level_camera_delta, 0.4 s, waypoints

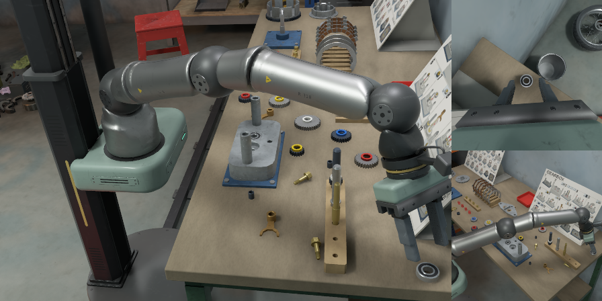R 265 579 575, 21 90 -38, -87 0 -49, 50. Camera 638, -5 55 84, 100 9 0

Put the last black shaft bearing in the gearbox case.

R506506492499500499500
